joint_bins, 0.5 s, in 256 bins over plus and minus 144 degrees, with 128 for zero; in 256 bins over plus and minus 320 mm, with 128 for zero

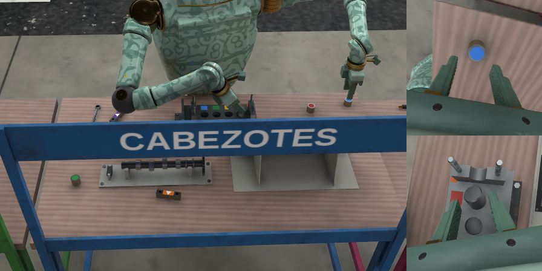R joints 64 30 -68 123 -132 88 -34, 355 15 117, -4 56 -82, 100 4 -3, 41. L joints 84 91 -93 113 -122 89 -110, 357 471 66, 0 -1 -100, 96 -30 0, 48. Torso joints 331. Base. Camera 1639 -571 1359, -67 24 -70, 32 95 1

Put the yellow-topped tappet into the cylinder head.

126 127 126 126 125 126 128 94 128 128 128 128 128 128 128 110 128 128 128 128
